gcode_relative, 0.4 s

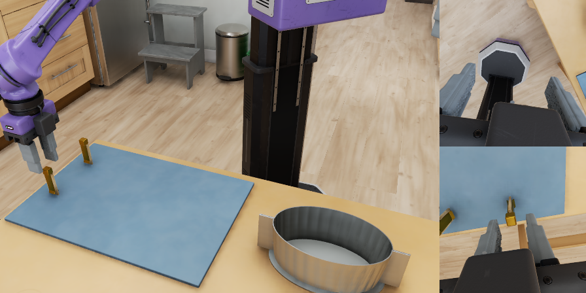R 178 -752 850, 0 0 -100, 67 -74 0, 35. L 480 -13 1109, 0 0 -100, 0 -100 0, 94. Base. Camera 959 -703 1349, -75 34 -56, 42 91 -1

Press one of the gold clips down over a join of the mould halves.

T1 G91 G1 X-0.6 Y0.9 Z-15.9
